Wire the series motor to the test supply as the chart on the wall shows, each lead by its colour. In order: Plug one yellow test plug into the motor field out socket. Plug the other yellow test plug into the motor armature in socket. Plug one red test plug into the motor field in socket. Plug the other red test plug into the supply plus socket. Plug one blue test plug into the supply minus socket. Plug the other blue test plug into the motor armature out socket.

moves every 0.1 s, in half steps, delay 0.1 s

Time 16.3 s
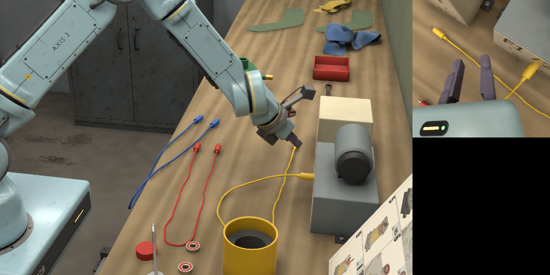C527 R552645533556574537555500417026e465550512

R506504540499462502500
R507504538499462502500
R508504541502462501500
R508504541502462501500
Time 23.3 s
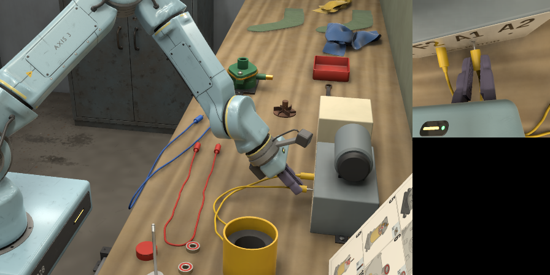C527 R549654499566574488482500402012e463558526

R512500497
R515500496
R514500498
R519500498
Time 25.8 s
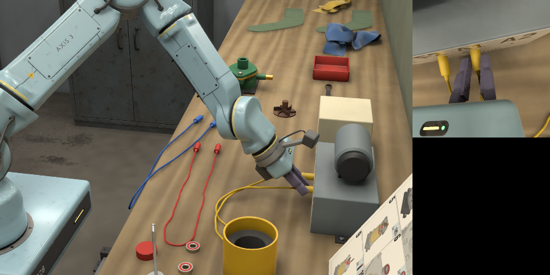C527 R552654498566574488482500402020e464559524

R500500500
hold
R494492499
R482476501500496500500
R467462505499488502500
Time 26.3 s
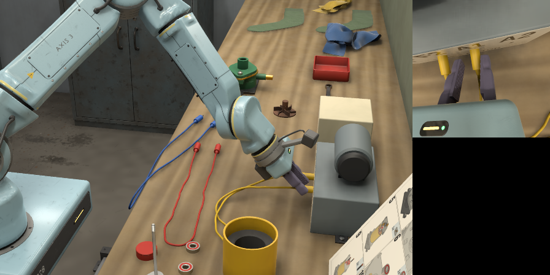C527 R552653498566574488482500402026e464558524

R454454514500478504500
R453460527500470504500
R459480536500466504500
R467498544500464504500
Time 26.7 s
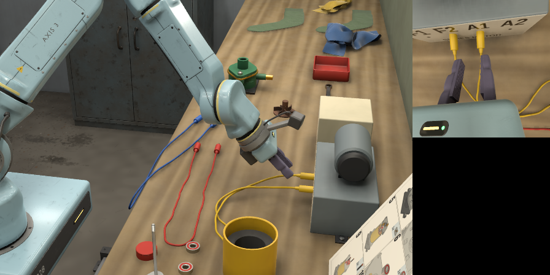C527 R543644501566575498497500400026e456547519

R469502543500464504500
R468502545499462506500
R471502544500462504500
R471504544501462503500
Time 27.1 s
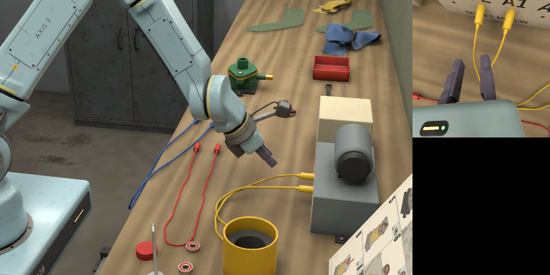C527 R536644511561578515525500403026e453542515

R468504545499464502500
R468504545499464502500
R467504547499462502500
R468502545500462500500
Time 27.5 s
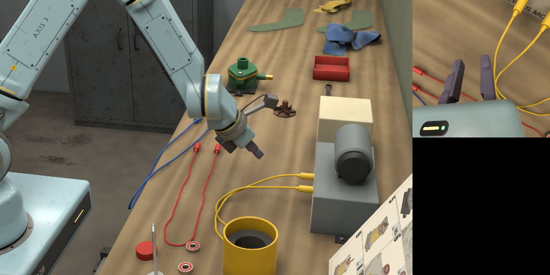C527 R529645521554578531550500414026e452540513

R469502543500462500500
R469502543503464499500
R469502543503464499500
R468504545503462499500
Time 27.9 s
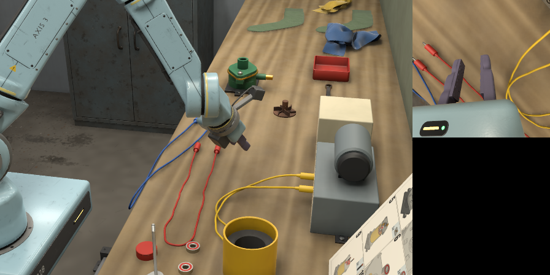C527 R522645530543578545573500431026e452539511

R468502545503462499500
R469504543505464498500
R467504542505464498500
R470512541505462498500
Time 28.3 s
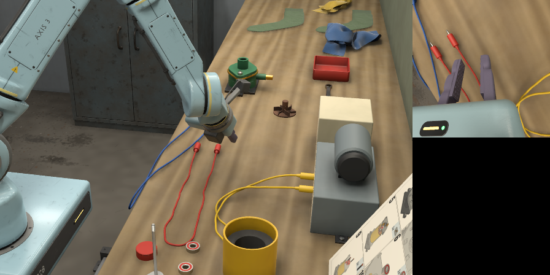C527 R515646540530576557589500454026e454540510

R477524540505462498500
R486532531504468500500
R494534522504476500500
R499524513503486499500
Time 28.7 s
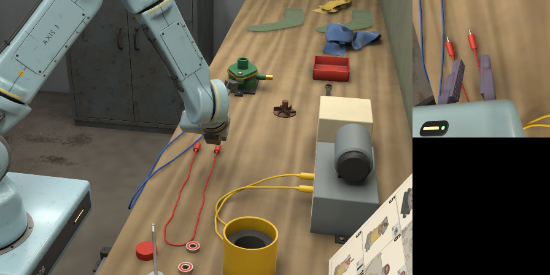C527 R510649547516574565597500477026e459544511

R500512504
hold
hold
R502512514
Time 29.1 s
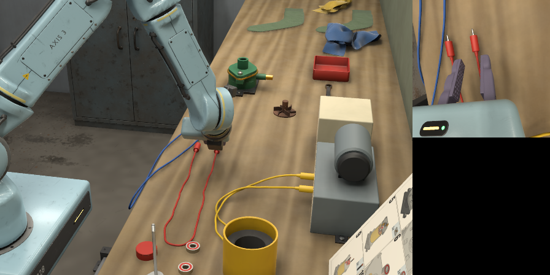C527 R510653550510573568599500485026e462547511

R504524530500498500500
R504532535
R500532529500498500500
R497528521
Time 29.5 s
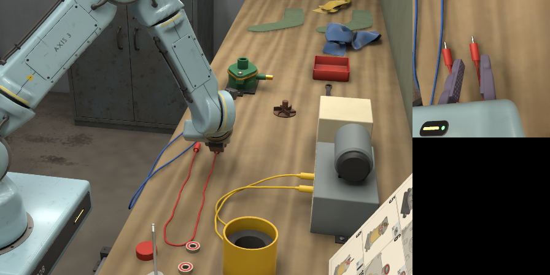C527 R510657554510573568599500486026e464551515

R495524511
R496512505
hold
R500500500
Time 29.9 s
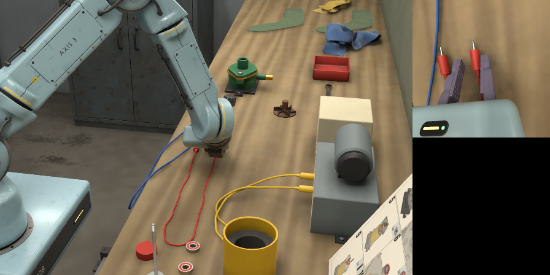C527 R510663558509573568599500487026e466555518

R501500498500500500474
hold
hold
hold
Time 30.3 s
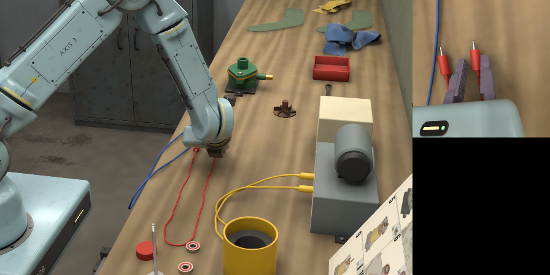C527 R510663558509573568599500487015e466555518

hold
hold
hold
hold
R502482501497506501500
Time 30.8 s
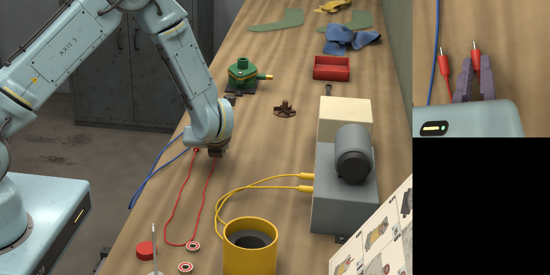C527 R510663558509573568599500487012e466555518

R503462499497514501500
R504442495496524500500
R510436492493532501500
R517450486492536503500
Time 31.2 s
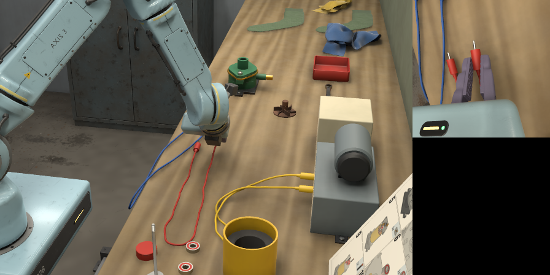C527 R511654557517575564597500474012e460549517

R523472480492538503500
R530486474494538504500
R530494472495536502500
R531498470495536502500
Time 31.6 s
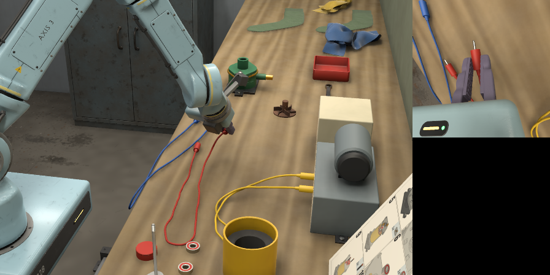C527 R516648552532579553585500448012e452543517

R529500470497536503500
R530500468497538501500
R532502469497538501500
R531502470500536500500
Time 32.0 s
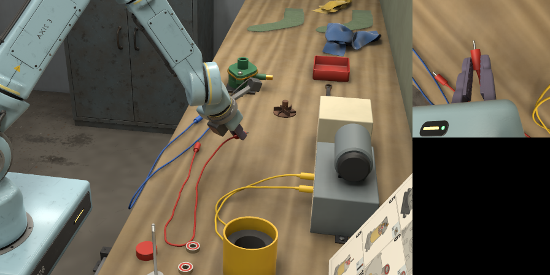C527 R523648545544581540568500426012e451543519

R530500468500536500500
R530500468501538498500
R529500470501536498500
R530500468500536496500
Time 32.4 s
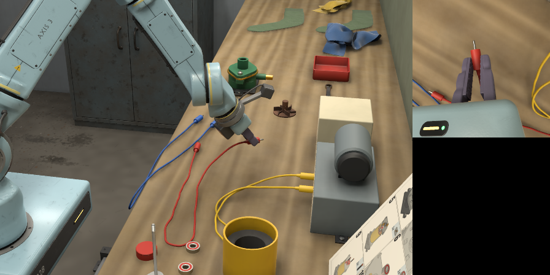C527 R528648539552580529548501412012e450544521

R533500467501538494500
R529500471501536494500
R529500470501536494500
R534502469501536494500
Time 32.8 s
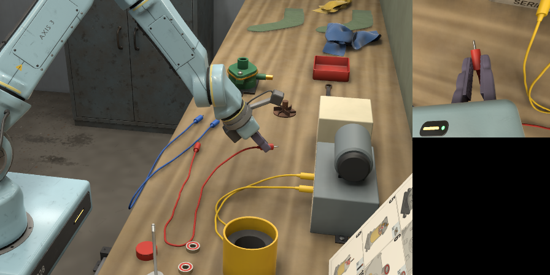C527 R536648532561578512519500402012e450548527

R538508471501536494500
R545514474500534491500
R547520480500530491500
R543522487499524493500
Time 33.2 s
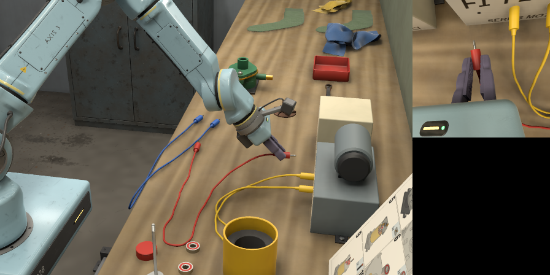C527 R545650526566575495492500400012e452555533

R534518489500518496500
R518508495
R505502498500502500500
hold
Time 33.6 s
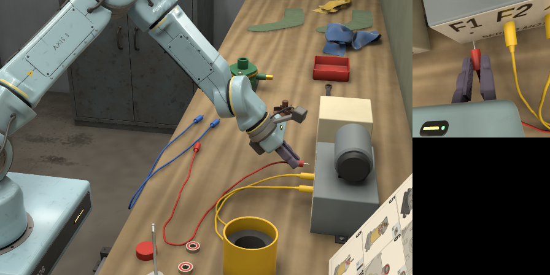C527 R551654524567573487481500402012e456562536

hold
R502500501
R504502500
R509502500
R511502501
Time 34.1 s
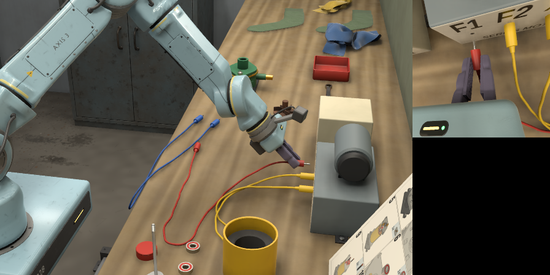C527 R551654524567573488482500402012e457562536

R512500499
R511500496
R511500496
R512500499
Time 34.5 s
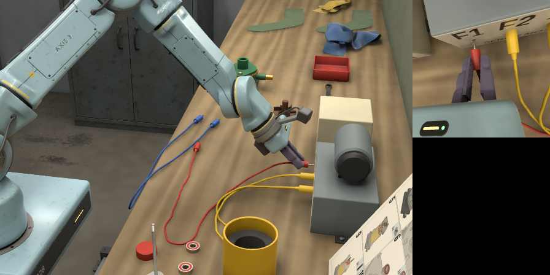C527 R554654523567573487482500402012e459562534

R513502500
R514502498
R514502498
R517502497
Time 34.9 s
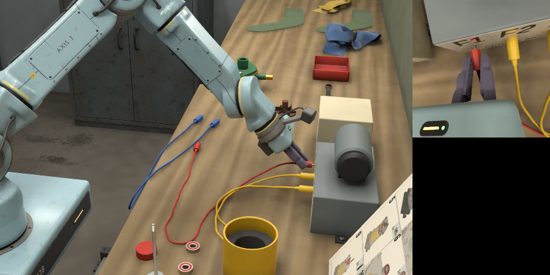C527 R555654523567573487482500402012e461562532

R520502496
R523502497
R523502497
R524502496
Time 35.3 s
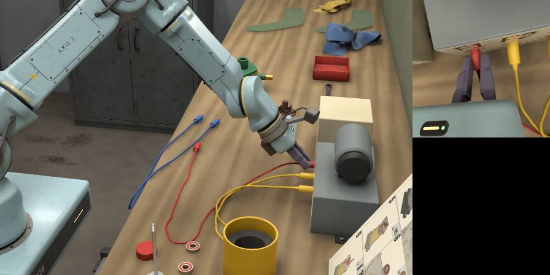C527 R557654523567574487482500402012e462562530

R502502501500500500500
hold
hold
R504502500
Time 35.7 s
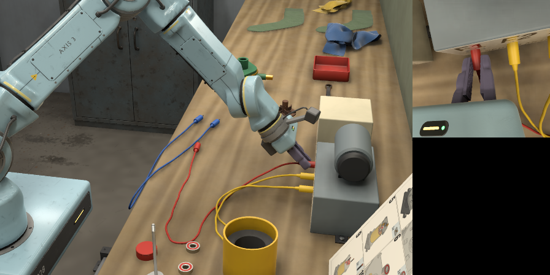C527 R557654523566574488482500402012e462562530

hold
hold
R502502501501500498500
hold
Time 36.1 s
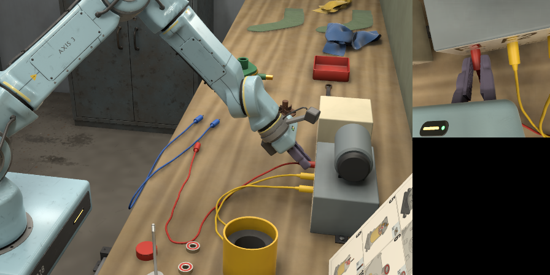C527 R557654523566574487482500402012e462562530

hold
R499502502
R497502501
hold
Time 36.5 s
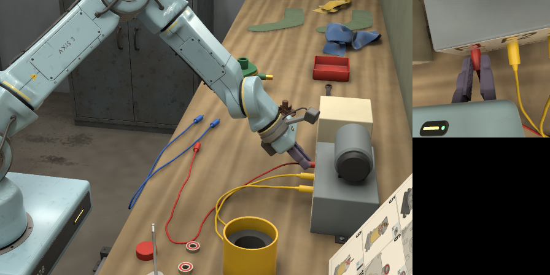C527 R557654523567573488482500402012e462562531

hold
R497502501500502500514
hold
R497500503500500500500
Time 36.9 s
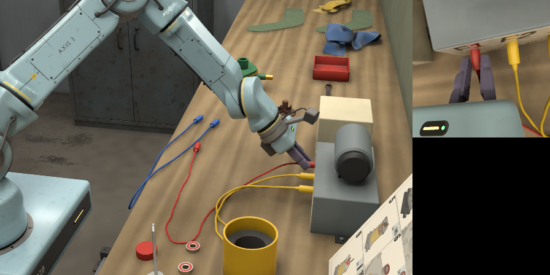C527 R557654523567573487481500402020e462563532

hold
R493492501500498500500
R482478501500496500500
R465462504501488503500
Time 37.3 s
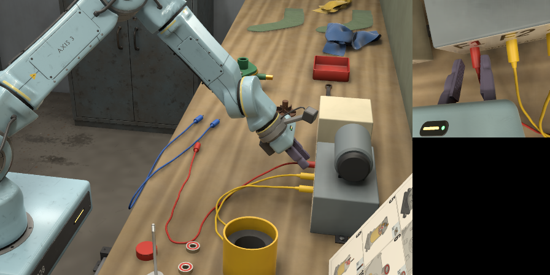C527 R555653523567573488482500402026e461562532

R448452507500478504500
R441460513501470507500
R444480521500466509500
R451496521498464508500
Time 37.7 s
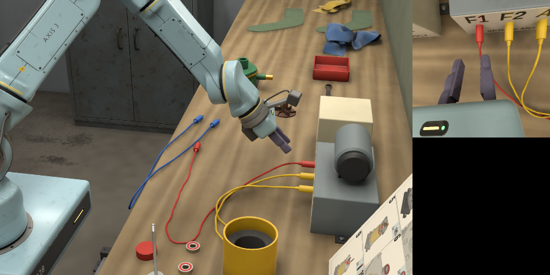C527 R544644525566575500500500400026e453551527

R454502523499462506500
R453504525499462506500
R455504521499464506500
R454504523500462504500
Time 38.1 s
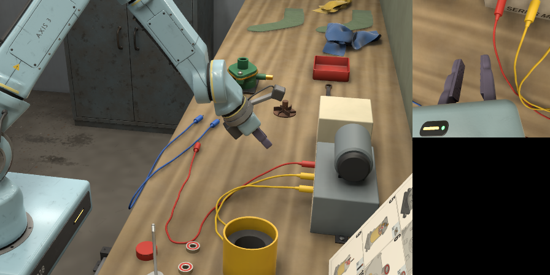C527 R534644530560578517528500404026e450544522

R453504525498462504500
R454504523499464502500
R454504523499464502500
R453504525500462500500
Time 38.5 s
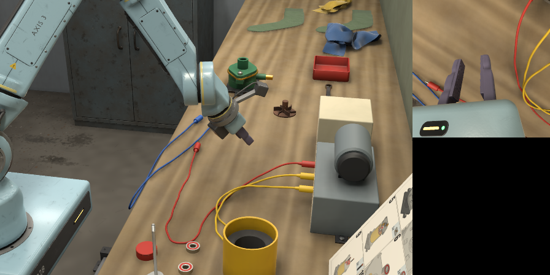C527 R524645535551580532553500415026e448541519

R454502523503462499500
R452502522503462499500
R454502523503464499500
R452504524503464497500
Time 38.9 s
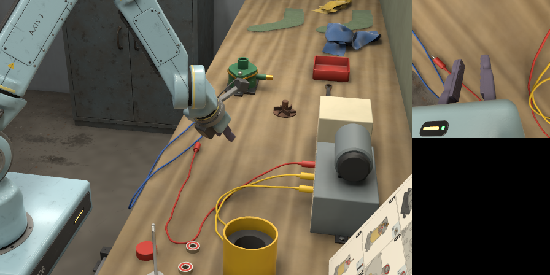C527 R514646540541579546575500434026e447539516

R452502522506464496500
R454502523506462496500
R457504522505462498500
R460512525507464499500
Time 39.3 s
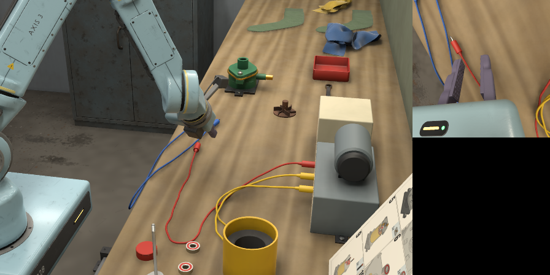C527 R503646545528576559590500457026e447538514

R467524524510464498500
R478532523507468499500
R492534518505476498500
R497526512504486500500
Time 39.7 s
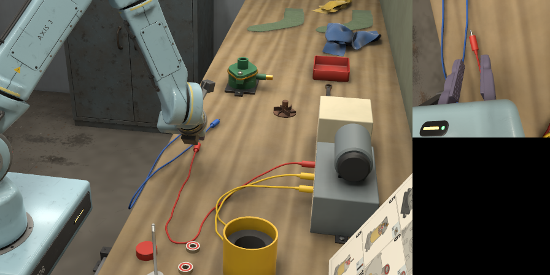C527 R497650550515572568598500479026e452541514

R500512504502494501500
hold
R500500500
hold
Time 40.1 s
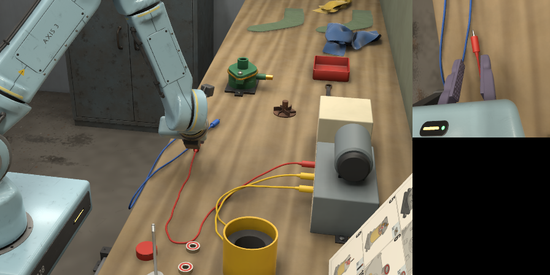C527 R497653552510571570599500485026e456544515

R499504506500500500491
R499510517
R501518527500498500500
R501524531
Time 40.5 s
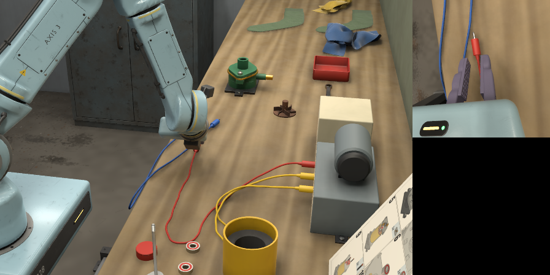C527 R497655554510571570599500485017e456545516

R501526527500498500500
R501526518
R498522508
R499518506
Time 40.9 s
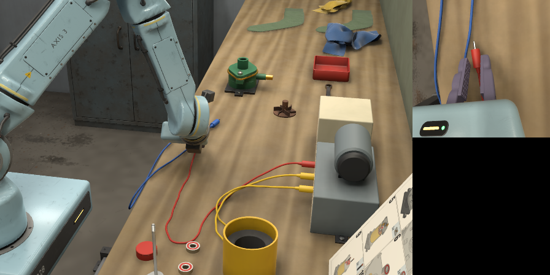C527 R497661559509571570599500487017e458550521

R500514504
hold
hold
R500500500500500500483
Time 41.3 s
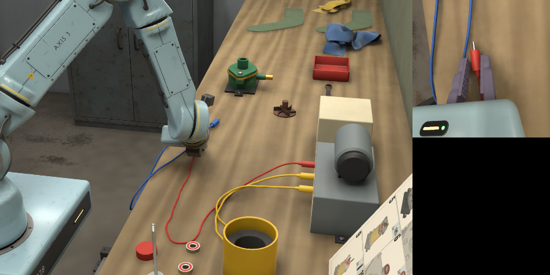C527 R497663560509571570599500487017e460552522

hold
hold
hold
hold
